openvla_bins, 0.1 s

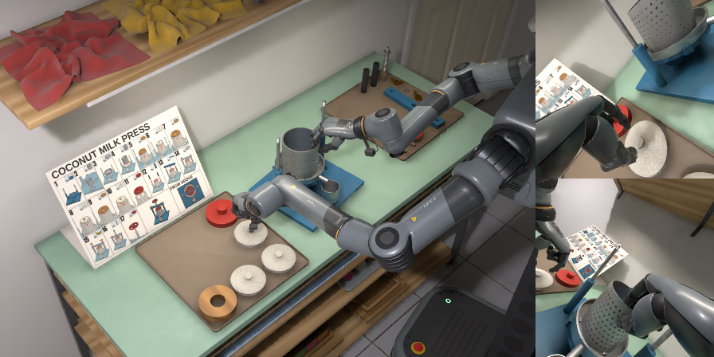R 149 -88 1913, -41 53 74, -85 -51 -10, 0, tips 16 39 123, 24 55 124, 6 54 125, -14 43 56. L -54 120 1853, -10 71 70, 40 67 -62, 18, tips 17 -23 123, 26 -70 125, 6 -44 75, -13 -40 67. Base. Camera 2236, 0 -71 -70

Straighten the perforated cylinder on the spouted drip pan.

128 128 128 128 128 128 8 128 127 128 128 130 128 128 130 128 128 128 128 128 128 128 128 128 128 47 128 128 128 128 128 128 128 128 128 128 128 128 128 128 128
